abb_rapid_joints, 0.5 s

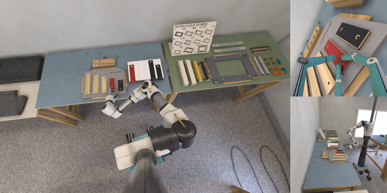R joints 66 -3 -124 85 14 -90 -51, 597 130 37, 82 -15 -56, -55 10 -83, 18, tips 0 -16 200, 14 7 199, -14 7 199. Torso joints 498. Base. Camera 29 -20 1137, 34 -11 -93, -30 -95 0
MoveAbsJ [65.6,-2.8,-123.7,85.5,14.3,-89.8,-51.4], vmax, fine, tool0;
g_MoveTo 18.5;
Set_thumb [0.0,-16.4,199.7];
Set_index [13.8,6.9,199.0];
Set_middle [-13.5,6.8,199.4];
Set_torso [497.8];
Set_base [0.0,0.0,0.0];

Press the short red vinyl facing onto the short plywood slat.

MoveAbsJ [69.7,1.7,-120.6,96.0,15.6,-94.9,-53.2], vmax, fine, tool0;
g_MoveTo 28.4;
Set_thumb [0.0,-18.4,199.8];
Set_index [17.4,13.2,200.7];
Set_middle [-16.5,11.8,200.2];
Set_base [0.0,0.2,0.0];
